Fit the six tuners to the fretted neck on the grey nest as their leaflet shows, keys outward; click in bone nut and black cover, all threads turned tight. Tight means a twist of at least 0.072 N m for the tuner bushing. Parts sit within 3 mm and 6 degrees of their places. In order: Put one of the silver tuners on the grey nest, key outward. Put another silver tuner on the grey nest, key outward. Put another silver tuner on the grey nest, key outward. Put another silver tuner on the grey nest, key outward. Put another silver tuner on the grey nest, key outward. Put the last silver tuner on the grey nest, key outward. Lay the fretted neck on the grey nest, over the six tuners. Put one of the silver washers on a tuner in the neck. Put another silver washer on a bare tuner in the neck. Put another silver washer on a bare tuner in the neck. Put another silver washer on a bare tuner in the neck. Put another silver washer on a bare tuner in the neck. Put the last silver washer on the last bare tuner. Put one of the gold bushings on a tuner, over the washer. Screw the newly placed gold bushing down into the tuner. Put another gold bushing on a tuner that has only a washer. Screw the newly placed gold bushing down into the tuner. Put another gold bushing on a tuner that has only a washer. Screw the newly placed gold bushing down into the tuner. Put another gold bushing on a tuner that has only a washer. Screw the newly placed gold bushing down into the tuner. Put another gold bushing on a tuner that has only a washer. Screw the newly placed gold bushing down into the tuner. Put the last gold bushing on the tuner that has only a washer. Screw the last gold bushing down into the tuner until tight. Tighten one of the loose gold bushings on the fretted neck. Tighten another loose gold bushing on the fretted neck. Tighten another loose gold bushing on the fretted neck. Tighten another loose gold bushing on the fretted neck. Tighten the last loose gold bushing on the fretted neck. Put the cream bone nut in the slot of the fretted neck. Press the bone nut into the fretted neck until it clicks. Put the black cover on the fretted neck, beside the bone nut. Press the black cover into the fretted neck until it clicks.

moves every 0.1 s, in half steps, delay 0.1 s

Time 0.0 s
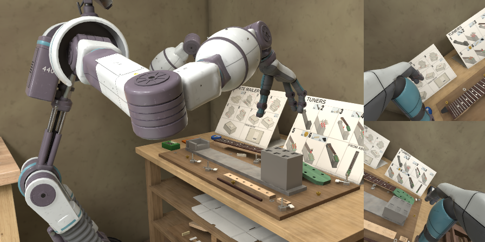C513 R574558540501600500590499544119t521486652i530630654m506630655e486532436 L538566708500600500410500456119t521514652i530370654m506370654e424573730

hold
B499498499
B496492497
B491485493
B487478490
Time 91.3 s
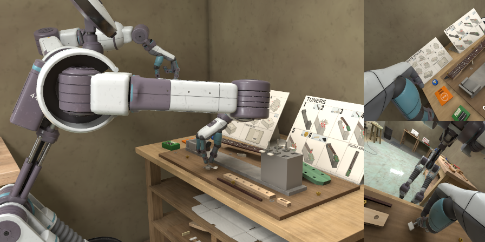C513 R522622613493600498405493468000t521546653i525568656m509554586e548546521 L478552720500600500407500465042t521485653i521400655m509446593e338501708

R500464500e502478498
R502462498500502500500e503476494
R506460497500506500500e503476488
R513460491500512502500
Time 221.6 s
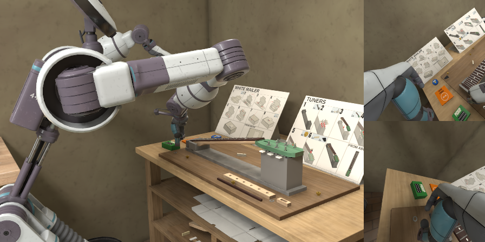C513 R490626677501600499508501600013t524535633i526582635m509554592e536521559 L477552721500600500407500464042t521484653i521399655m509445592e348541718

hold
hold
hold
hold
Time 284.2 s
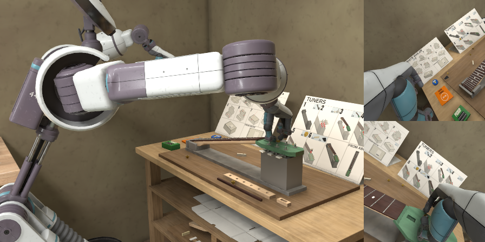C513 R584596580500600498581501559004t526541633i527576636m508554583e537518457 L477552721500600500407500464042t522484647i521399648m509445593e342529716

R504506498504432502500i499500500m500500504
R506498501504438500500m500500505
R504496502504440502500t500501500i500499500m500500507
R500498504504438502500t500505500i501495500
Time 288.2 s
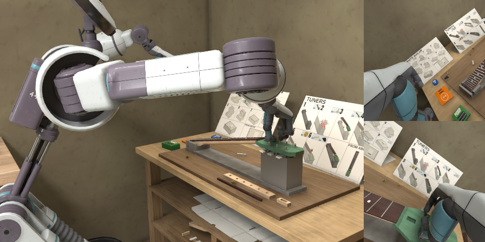C513 R584596580500600498585501552004t526541633i526576636m509554593e537517458 L477553721500600500407500464042t522484647i521399648m509445593e342529716

R506506497504434500500i501495500
R504502498504452500500t500498500i501495500
Rt499500499i500498499e497500494
R502502500502514502500t500503498i501497497m500500498e501512494
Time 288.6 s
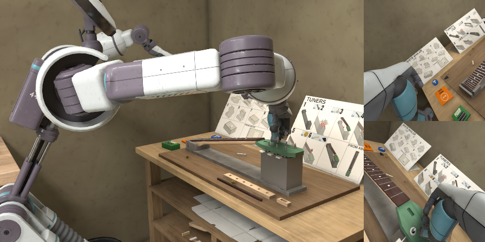C513 R585597580501600499557501582000t525543633i527571636m509554593e535516453 L478552721500600500407500464042t522484647i521399648m509445593e343529716

R500502498502546500500i500497497m500499496e504522498
R498502496502564500500t501505498i501495498
R498500498500574500500m500500496
R498502500498580498500t500506498m500500496
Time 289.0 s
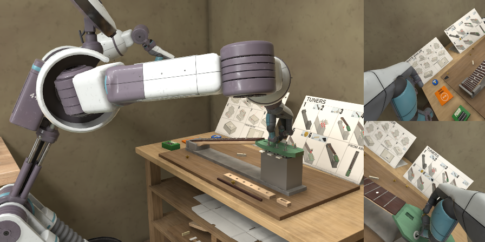C513 R584597580499600500581500558000t524543633i527571635m509554589e535518454 L478552721500600500407500464042t522484647i521399648m509445593e343530716

R496502500498584498500i501493497m500500496e525494558
R496504500498584498500t501507497m500500496
R496502500498582498500e527490577
R496502500496582498500m500500496
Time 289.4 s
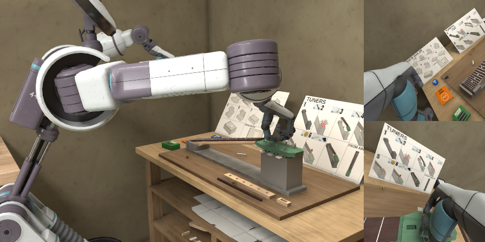C513 R584597579499600501600501502000t524544633i527571636m509554584e540518464 L478553721500600500407500464042t522484647i521399648m509445593e343529716

R496502502496582500500e526496591
R496502502496574500500t501505498i501495498m500500499
R496502502496544500500t500501500i500499500m500500502
R498502502498504500500t500499500i500501500
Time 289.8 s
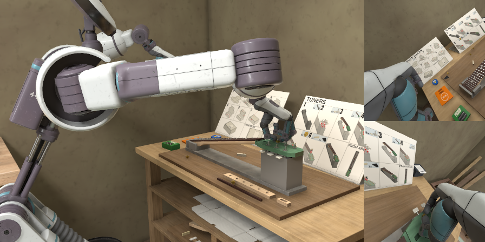C513 R584597579500600501586500450000t524544633i527571636m509554581e545518480 L478553721500600500407500464042t522484647i521399648m509445593e343529716

R500502500498454500500e490492459
R502502498498416500500t500498500i500501500
R502500498500400502500t500498500i500501500e471500401
R502500498502398502500t500497500i499503500e467502403
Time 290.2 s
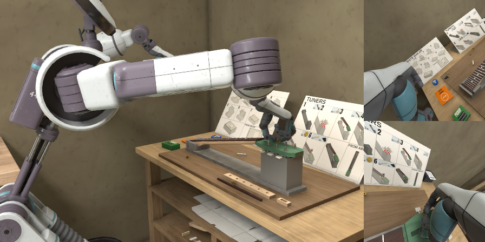C513 R584597580500600499599500487001t524542633i527573636m509554583e543517474 L478552721500600500407500464042t522484647i521399648m509445593e342529716

R504498500504402502500t500498500
R504498500504408500500t500499500e470502429
R504500500504418500500i500501499m500500504e477492448
R502504498504428502500t499501500
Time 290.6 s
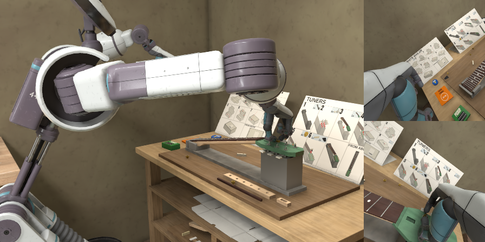C513 R584596580500600498584501553004t526540633i526576636m509554583e537517458 L477553721500600500407500464042t522484647i521399648m509445593e342529716

R504506496504432502500
R504504500504436502500m500500503e495508486
R504498502504440502500m500500504
R502498504504440502500t500502500i500497500m500501506
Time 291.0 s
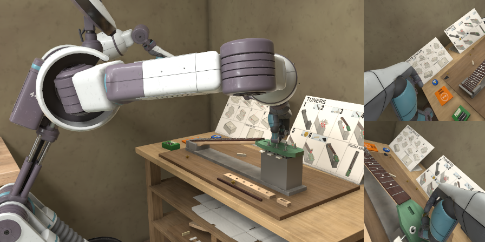C513 R585597580501600498550501587004t524541633i526576635m509554588e535517453 L478552720500600500407500464042t522484647i521399648m509445593e343529716

R502498504504438502500t500505500i501495500e508562503
R502498504502438502500t500501500e513584513
R502502502502454502500t500499500i501495500
R502502502i500495500
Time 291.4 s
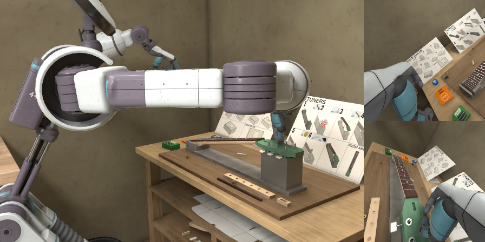C513 R585597581501600500508500600000t524542633i527571635m509555593e536528454 L478552721500600500407500464042t522484647i521399648m509445593e342529716

R500500500500512502500t499500500i499500500
R500500498500542502500t500504498i500498498m500500498
R500500496500560500500m500499496
R500500496500564498500t501505499i501497499e490464483
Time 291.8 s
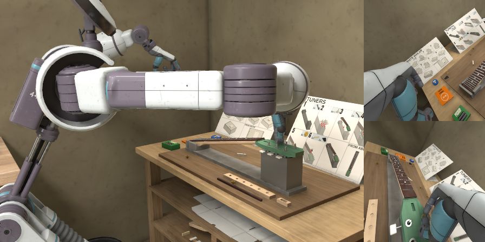C513 R585597580499600500523501597000t524542633i527570635m509555592e536529454 L478553721500600500407500464042t522484647i521399648m509445593e343529716

R498500498500562498500i501496498m500500496e494456495
R498500498500560498500i501495498m500500496
R496502498500564500500t501505498i501494497m500500496
R498502498500568500500i501493497m500500496e508494519
